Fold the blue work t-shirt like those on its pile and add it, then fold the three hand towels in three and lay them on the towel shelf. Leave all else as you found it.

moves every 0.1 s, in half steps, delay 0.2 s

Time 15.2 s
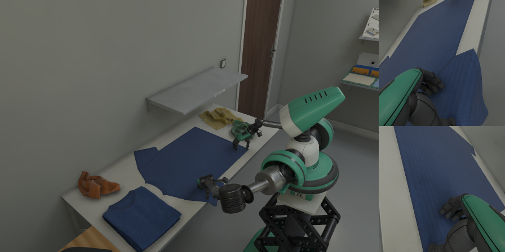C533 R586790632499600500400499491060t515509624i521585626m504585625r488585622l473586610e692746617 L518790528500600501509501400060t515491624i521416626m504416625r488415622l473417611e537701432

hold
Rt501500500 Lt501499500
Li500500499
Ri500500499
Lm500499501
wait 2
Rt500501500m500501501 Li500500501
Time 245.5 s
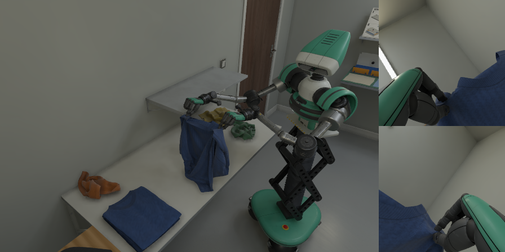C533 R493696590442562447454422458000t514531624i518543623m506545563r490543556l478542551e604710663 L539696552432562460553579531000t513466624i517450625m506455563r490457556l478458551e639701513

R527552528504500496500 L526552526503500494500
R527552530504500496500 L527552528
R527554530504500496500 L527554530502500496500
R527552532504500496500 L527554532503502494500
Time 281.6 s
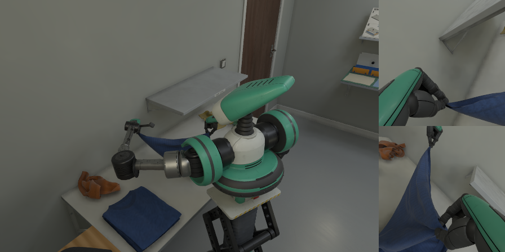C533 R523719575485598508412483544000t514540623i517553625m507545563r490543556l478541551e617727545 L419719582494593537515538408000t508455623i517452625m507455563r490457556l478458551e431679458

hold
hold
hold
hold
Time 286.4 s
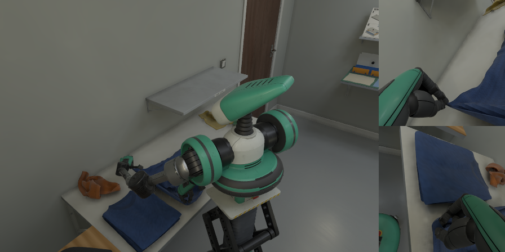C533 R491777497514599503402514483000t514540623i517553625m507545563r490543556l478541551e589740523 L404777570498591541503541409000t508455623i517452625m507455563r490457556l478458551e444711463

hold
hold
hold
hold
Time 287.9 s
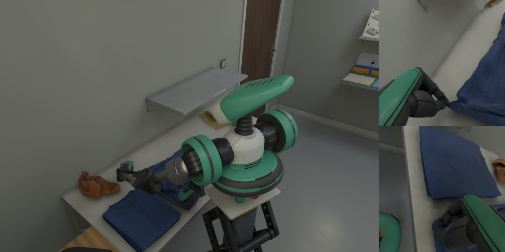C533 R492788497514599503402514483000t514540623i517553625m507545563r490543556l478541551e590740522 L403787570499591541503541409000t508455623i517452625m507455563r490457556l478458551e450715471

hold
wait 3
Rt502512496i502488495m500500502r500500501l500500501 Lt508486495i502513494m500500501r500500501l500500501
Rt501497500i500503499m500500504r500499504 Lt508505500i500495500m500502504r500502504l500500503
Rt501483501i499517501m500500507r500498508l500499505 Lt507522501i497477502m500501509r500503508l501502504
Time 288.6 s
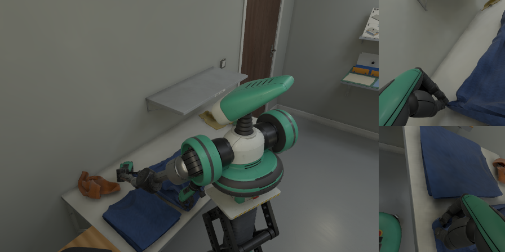C533 R492788497514599503402514483000t514540623i517553625m507545563r490543556l478541551e591740522 L403787569498591540503541409000t508455623i517452625m507455563r490457556l478458551e450715472

Rt501479501i499521501m499499509r500498505l501498507 Lt507528501i496470502m500501510r500501505l501502506
Rt500482501i499520501 Lt509530501i495468501r500500503l501502505
Rt500492500i499508500m500499504r500500502l501499503 Lt503513500i498487499r500500502l500501504
Ri499501500m500500502r500500502 Lt500503500i499498500r500501503
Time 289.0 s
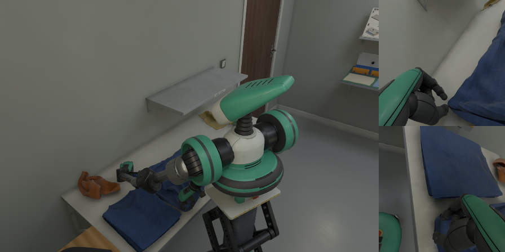C533 R492788497514599503402514483014t515527624i516567625m507544570r490541562l478540556e591740522 L403787569498591541503541409009t513470624i517436626m507457571r490460563l478460556e450715472

Rr500500502l500500501 Lt499498501r500500502
Ri500499500r500500502 Lr500500502
Lr500500501
hold
hold
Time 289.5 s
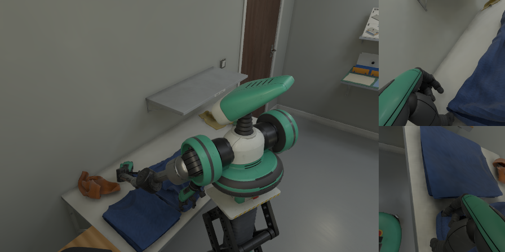C533 R492788497514599503402514483025t515519624i515575626m506544574r490540565l479539559e591740522 L403787569498591541503541409026t515482625i515425625m507457574r490460566l478461560e450715472

R500480500 L498484498
R500460502500502500500 L498466496
R502446504500504500500 L495452494
R503442508500506500500 L498448496
R503440512500508502500 L500448498498498500500
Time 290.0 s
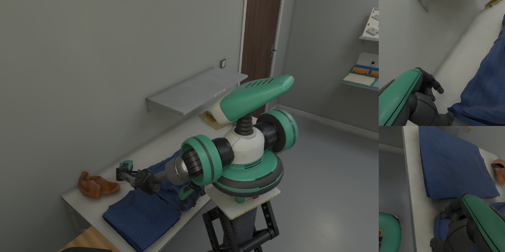C533 R492784497514599502402514483025t515519624i515575626m506544574r490541566l479539560e590740522 L402784569498591541503541409025t515481625i515425625m507457574r490460566l478461560e449714469

R506442518500510502500 L504448498496496498500e465460463
R510444525500514504500 L508446495494492499500
R513442535500516504500 L513446493492490499500
R516442545500516504500 L521446490492492499500
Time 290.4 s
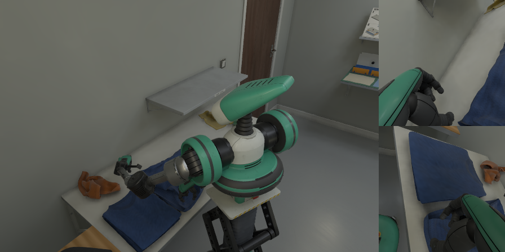C533 R493772499512599502401512489025t515519624i515575626m506544574r490541566l479539560e590740523 L402773569498592539505539408025t515481625i515425625m507457574r490460566l478461560e442709461

R521444556501516506500 L527446486492492497500
R524448566501518506500 L534452481492490497500
R526452572501518506500 L542456478490490497500e481444468
R529456580500516504500 L548460476490490497500
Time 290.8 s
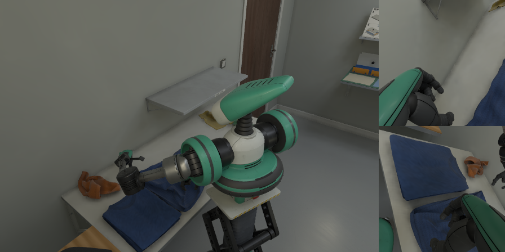C533 R496760508508600500400508500025t515519624i515575626m506544574r490541566l479539560e594739526 L406762566496594534511534407025t515481625i515425625m507457574r490460566l478461560e434695453

R532462588500516504500 L550464475492490497500
R534468593500514504500 L552468475492490497500
R534476593500514504500 L554474477492492499500
R532482590502514504500 L554480477492492499500
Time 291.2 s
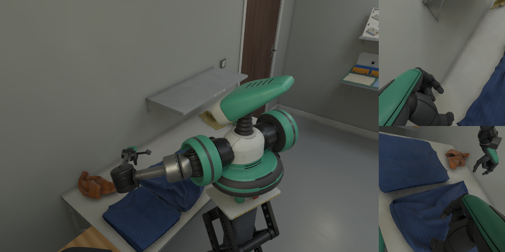C533 R502751525504600500401504512025t515519624i515575626m506544574r490541566l479539560e600738531 L415754561495596527518528406025t515481625i515425625m507457574r490460566l478461560e432687446

R532488586502512504500 L550486479494494499500
R527492576500510504500 L545490482494496499500
R524496562500508502500 L537494485496496498500
R513500537 L523498492
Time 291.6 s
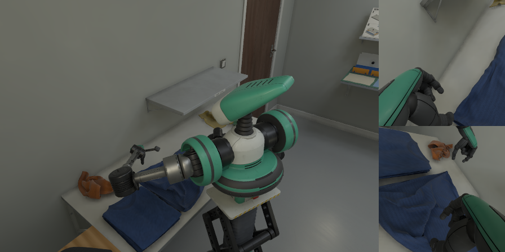C533 R509747546501600500403501523025t515519624i515575626m506544574r490541566l479539560e609734537 L427749556494597522524523406025t515481625i515425625m507457574r490460566l478461560e432685440

R505500516 L510500497
hold
hold
R500500498
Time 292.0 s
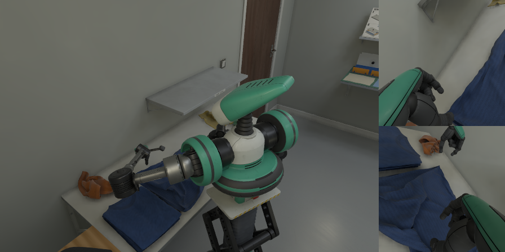C533 R512747552500600500403500525025t515519624i515575626m506544574r490541566l479539560e611734538 L431749554494598521525521406025t515481625i515425625m507457574r490460566l478461560e432685439

hold
R500500498
hold
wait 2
L495504488504502502500
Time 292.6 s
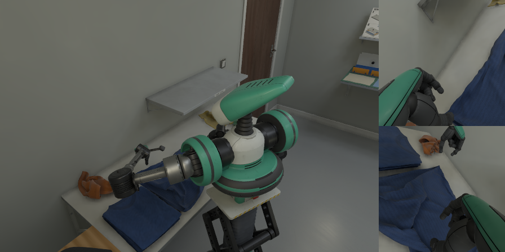C533 R511747552500600500403500525025t515519624i515575626m506544574r490541566l479539560e611734538 L431749554495598521525521406025t515481625i515425625m507457574r490460566l478461560e432685439

L490510477512506503500
R500500498 L483516463520510502500
L482518457524512502500
L482516459522512502500
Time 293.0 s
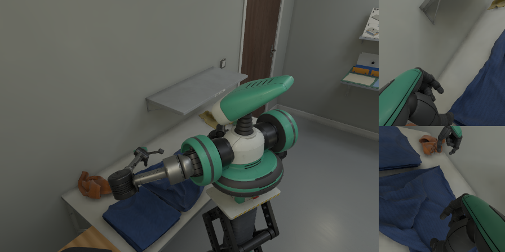C533 R511747552500600500403500525025t515519624i515575626m506544574r490541566l479539560e611734538 L429750550494596528521529407025t515481625i515425625m507457574r490460566l478461560e433684433

L485514467520512502500
L487514471518510502500
L494514476514510503500
L494512478512508503500
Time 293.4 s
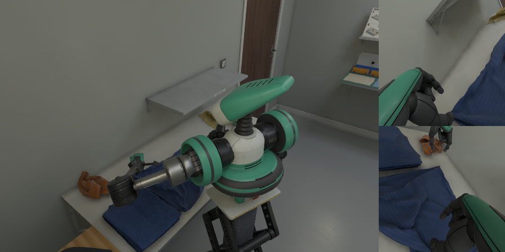C533 R511747552500600500403500525025t515519624i515575626m506544574r490541566l479539560e611734538 L426753544495591542514542410025t515481625i515425625m507457574r490460566l478461560e435683427

L492510481510508501500
L490512479510506501500
L488510479512506503500
L488512473514506503500e539556468
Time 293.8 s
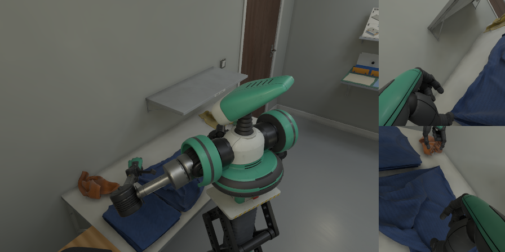C533 R511747552500600500403500525025t515519624i515575626m506544574r490541566l479539560e611734538 L425755540497587549507549413025t515481625i515425625m507457574r490460566l478461560e438689421

L488510475512506503500e540554474
L493508485508504501500e525532486
L496500496
hold
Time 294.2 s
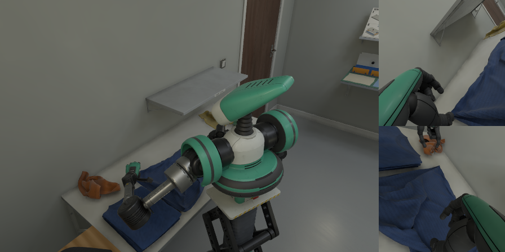C533 R511747552500600500403500525025t515519624i515575626m506544574r490541566l479539560e611734538 L423757535498582557503557418025t515481625i515425625m507457574r490460566l478461560e446699415

hold
hold
B500500499
hold
hold
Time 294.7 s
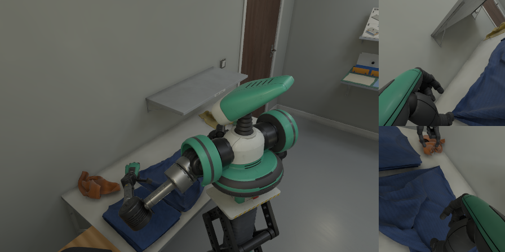C533 R511747552500600500403500525025t515519624i515575626m506544574r490541566l479539560e611734538 L422757535498582557503558418025t515481625i515425625m507457574r490460566l478461560e446700414

L500500500
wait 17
B500499499
B501497495
B502495491
B502494490
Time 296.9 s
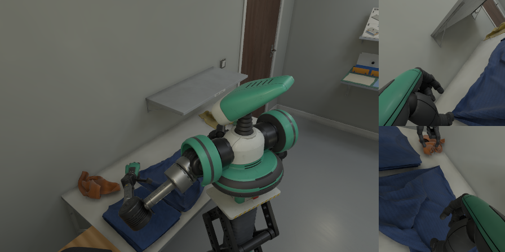C533 R511747552500600500403500526025t515519624i515575626m506544574r490541566l479539560e611734538 L422757535498582558502558418025t515481625i515425625m507457574r490460566l478461560e446700415

B501496494
hold
hold
hold
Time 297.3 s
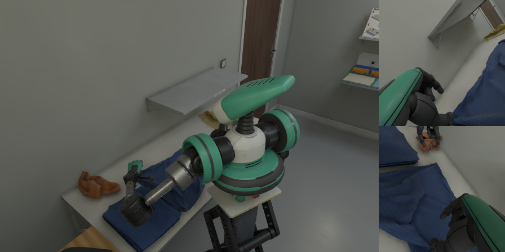C533 R515747555500600500404500528025t515519624i515575626m506544574r490541566l479539560e614734538 L426757540499582557500557418025t515481625i515425625m507457574r490460566l478461560e446700419

hold
hold
hold
hold
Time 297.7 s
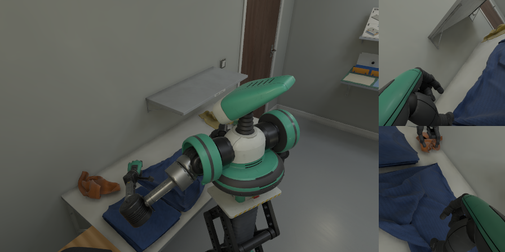C533 R515747554500600500404500528025t515519624i515575626m506544574r490541566l479539560e614734538 L425757540499582558501558418025t515481625i515425625m507457574r490460566l478461560e446700419

hold
hold
hold
hold
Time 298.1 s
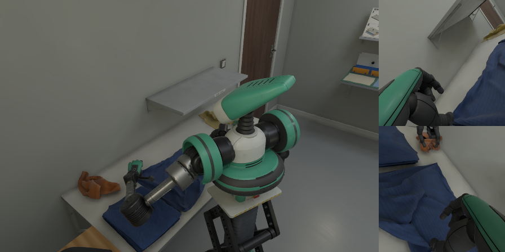C533 R515747555500600500404500528025t515519624i515575626m506544574r490541566l479539560e614734538 L425757540499582558501558418025t515481625i515425625m507457574r490460566l478461560e446700419

hold
hold
hold
hold
hold
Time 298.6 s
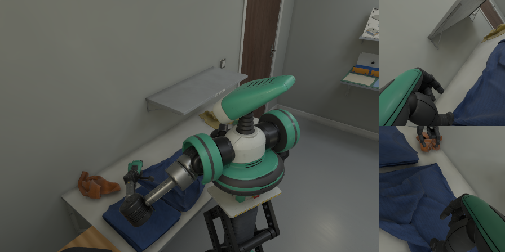C533 R515747555500600500404500528025t515519624i515575626m506544574r490541566l479539560e614734538 L425757540499582558501558418025t515481625i515425625m507457574r490460566l478461560e446700419

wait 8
B499496500
B498487500
B496474501
B495463501
B494456501
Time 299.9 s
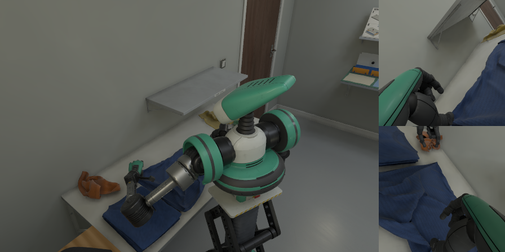C533 R517747555501600500404501528025t515519624i515575626m506544574r490541566l479539560e616734538 L427758541500582558501558418025t515481625i515425625m507457574r490460566l478461560e448700419

B493454501
B493457501
B495466501
B497478500
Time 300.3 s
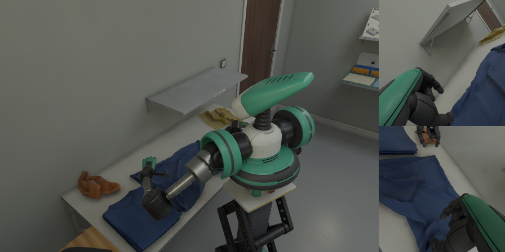C533 R538747563500600500404500527025t515519624i515575626m506544574r490541566l479539560e636734546 L448757548499582557501557418025t515481625i515425625m507457574r490460566l478461560e469700426

B499490499
B500497493
B502497481
B504493466
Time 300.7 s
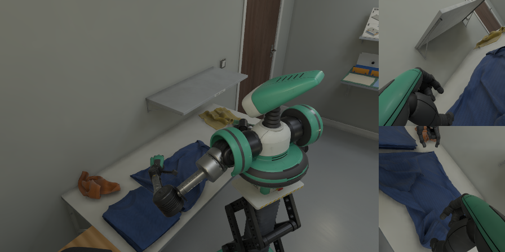C533 R543747565500600500404500528025t515519624i515575626m506544574r490541566l479539560e642734548 L454757550499582557501557418025t515481625i515425625m507457574r490460566l478461560e475700429

B506489453
B508486442
B508484433
B509483427
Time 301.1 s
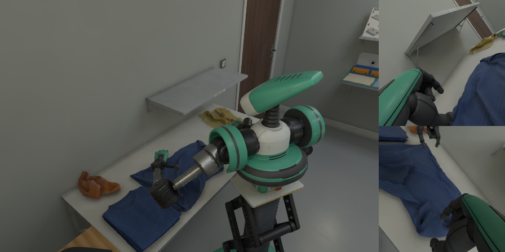C533 R553747571500600500407500538025t515519624i515575626m506544574r490541566l479539560e649734545 L462757566505582557492558419025t515481625i515425625m507457574r490460566l478461560e472700441

B509483424
B509483423
B508483424
B508484429
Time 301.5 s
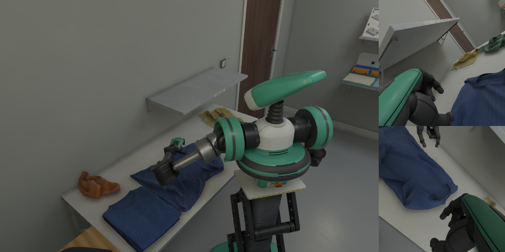C533 R577747583500600500417500556025t515519624i515575626m506544574r490541566l479539560e664734537 L487757596517582555475558422025t515481625i515425625m507457574r490460566l478461560e469700471

B508486437
B507488448
B505491459
B503494472
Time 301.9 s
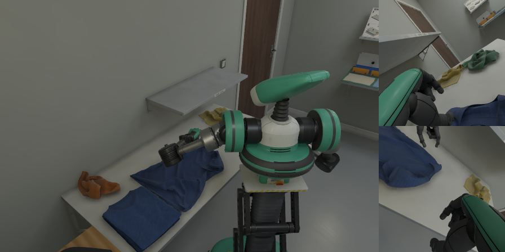C533 R603747588500600500431500573025t515519624i515575626m506544574r490541566l479539560e679734523 L518757621528582550459557429025t515481625i515425625m507457574r490460566l478461560e474700505

B502497487
hold
hold
hold
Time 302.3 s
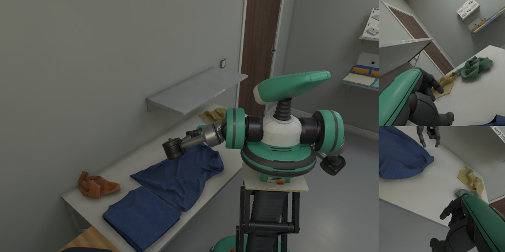C533 R609747588500600500435500576025t515519624i515575626m506544574r490541566l479539560e682734519 L526757625531582548455557431025t515481625i515425625m507457574r490460566l478461560e477700512

hold
hold
R486504497 L494504505t499498500i500501500
R465510495 L485508507t500496499i501503500
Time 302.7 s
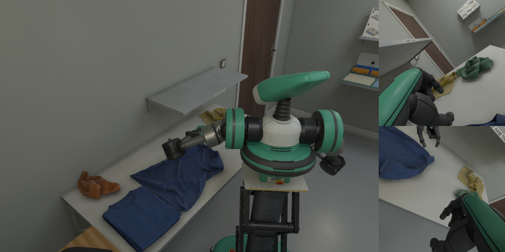C533 R608747588500600500435500576025t515519624i515575626m506544574r490541566l479539560e682734519 L526757625531582548455558431025t515481625i515425625m507457574r490460566l478461560e477700512

R449516492498502498500 L475514512t500490498i501509499m500500498r500500498l501500498
R439520491 L471516515500502500500t500498500i500502500m499500501r500500499l501500500
R431524488498502498500 L467520517t500502500r500500501
R425526487498502498500 L466520519t500504501r500500501l500500501
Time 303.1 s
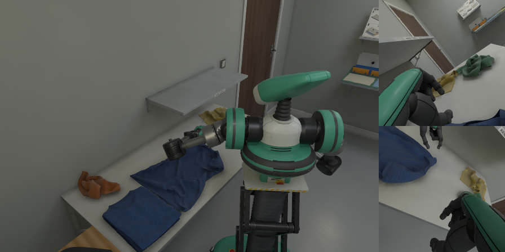C533 R601749587501600499436502576025t515519624i515575626m506544574r490541566l479539560e678735521 L522760627531582548455558431016t515475624i516431625m507457573r490460565l479461559e477702513

R421526487498502498500 L466522521i500498500
R417526487498502498500e453498532 L462522521500502500500
R415526488498502498500e455494534 L462522521
R417528487498502498500 L462524521
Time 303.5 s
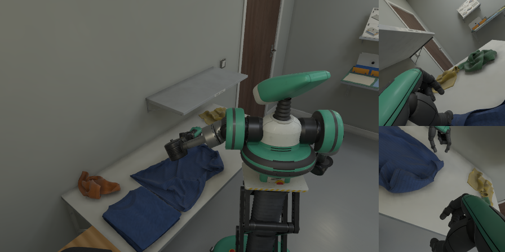C533 R585755584503600497437504577025t515519624i515575626m506544574r490541566l479539560e667737523 L515764631532582548455558432021t515478624i515428625m506457575r490460566l479461559e479705516

R419526487 L464522519
R423526487498500498500 L464520519500502500500
R429522486498502498500 L467518517
R435520490e453490516 L469516517
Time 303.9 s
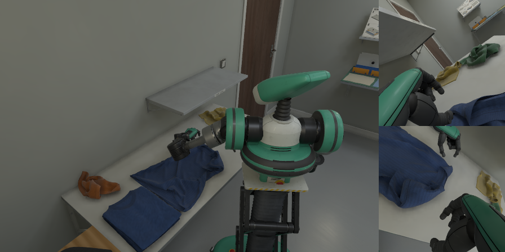C533 R568761582504600495437507578025t515519624i515575626m506544574r490541566l479539560e655737529 L507769635532582548454558432021t515478624i515427625m506457575r490460566l479461560e482708522

R445516493498502500500e470484529 L475514514
R459512494e481482532 L481512512
R478508496e492488519 L491508507
hold
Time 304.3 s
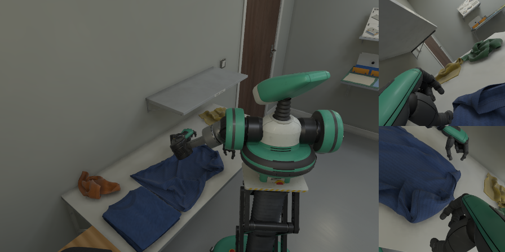C533 R555765580506600493439509578025t515519624i515575626m506544574r490541566l479539560e645734532 L501772639533582547454558433021t515478624i515427625m506457575r490460566l479461560e485711527

hold
L500498498
hold
hold
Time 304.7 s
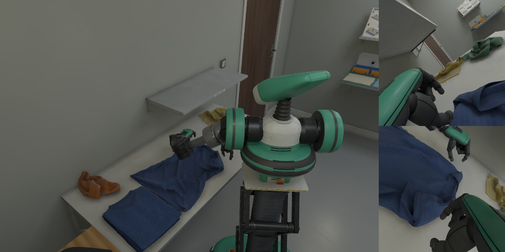C533 R553765579505600493439509578025t515519624i515575626m506544574r490541566l479539560e644733535 L500773639533582547454558433021t515478624i515427625m506457575r490460566l479461560e487712529

R500498502
R502498502
hold
hold
hold
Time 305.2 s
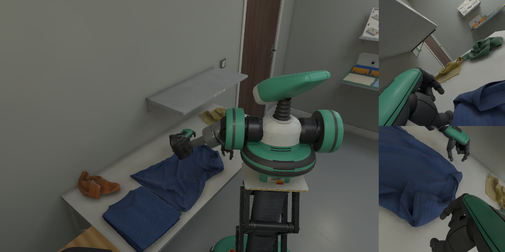C533 R553765580505600493439509578025t515519624i515575626m506544574r490541566l479539560e644733535 L500773639533582547454558433021t515478624i515427625m506457575r490460566l479461560e486712529

R516496505e519496512 L501496484
R533492509e540492521 L503492468
R549490514502502500500e552494515 L504490453
R558488515502502502500e553498503 L505490447
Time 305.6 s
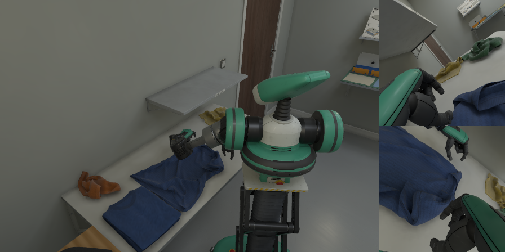C533 R556765581505600493439509578025t515519624i515575626m506544574r490541566l479539560e648732537 L500772636533582547454557432021t515478624i515427625m506457575r490460566l479461560e484710525

R566488518502502502500e558500497 L507490439500502500500
R572486520502502502500 L508490435
R578488523502504502500 L510492431
R583488527e561500483 L512494429
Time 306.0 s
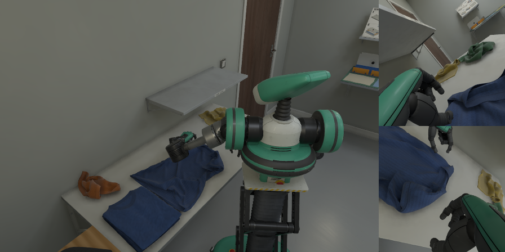C533 R568763584504600495440507579025t515519624i515575626m506544574r490541566l479539560e657732537 L501770626532582547453557433021t515478624i515427625m506457575r490460566l479461560e481707517

R587488528502504500500e561498481 L516494428
R589488528502504502500 L520498430
R591490532504504502500 L524500432
R591490534504504502500 L526502435498500500500
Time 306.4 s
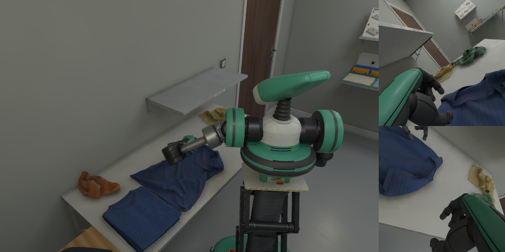C533 R585760589503600496442505581025t515519624i515575626m506544574r490541566l479539560e670732534 L504769611532582547453557433021t515478624i515427625m506457575r490460566l479461560e477701504

R591492534504504504500 L529504437
R589492534506506503500 L531506439496500500500
R587494534506506503500 L531508443496500502500
R583494533506504503500 L529510447
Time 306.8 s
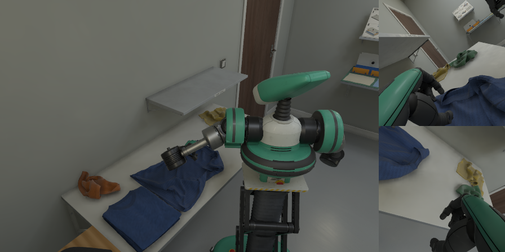C533 R604758596500600500444500583025t515519624i515575626m506544574r490541566l479539560e684728529 L509770597532582547453557432021t515478624i515427625m506457575r490460566l479461560e478699492

R577496533504504504500 L530512451498500500500
R571496532504504504500 L530514455498502500500
R565498530504504504500 L529514461
R559498527504504502500 L525514468498500502500
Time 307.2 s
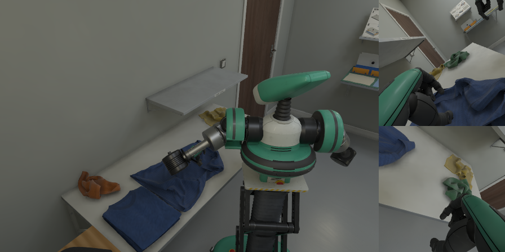C533 R620757603497600504447495585025t515519624i515575626m506544574r490541566l479539560e696723524 L516772586531584545453555431021t515478624i515427625m506457575r490460566l479461560e480697483

R550498522504504502500 L524512474
R540498519 L520510478498500500500
R523500510 L511506487
hold
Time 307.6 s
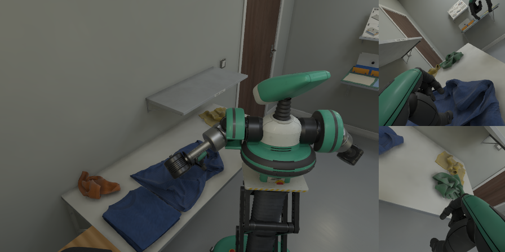C533 R633757609496600507450492586025t515519624i515575626m506544574r490541566l479539560e703719521 L521775579530585544452553431021t515478624i515427625m506457575r490460566l479461560e483698477

hold
hold
hold
hold
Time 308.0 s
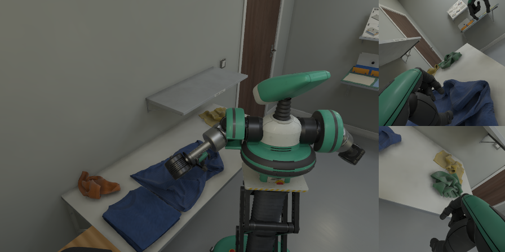C533 R634757610496600507450492586025t515519624i515575626m506544574r490541566l479539560e703718521 L522775579530585544452553430021t515478624i515427625m506457575r490460566l479461560e483698477

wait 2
L504500504494498505500
L511502507487496507500
L515508513481494510500
R500500500 L518514517479492514500
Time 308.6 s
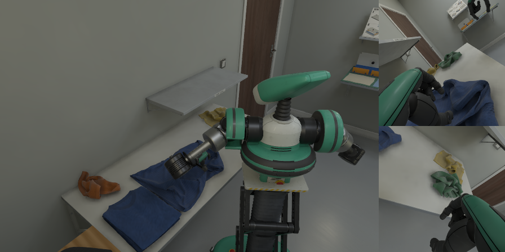C533 R634757610496600507450492586025t515519624i515575626m506544574r490541566l479539560e703718521 L522776579529586543452552429021t515478624i515427625m506457575r490460566l479461560e483697477

L520520518477492514500
L520526518479492514500
L514534517487494509500
L511538513494496505500
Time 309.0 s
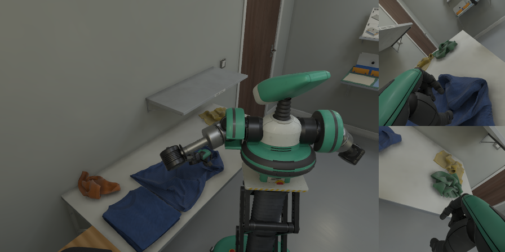C533 R634757610496600507450492586025t515519624i515575626m506544574r490541566l479539560e703718521 L526779582518594529452534419021t515478624i515427625m506457575r490460566l479461560e475692491

L507526505
hold
L500500500
hold
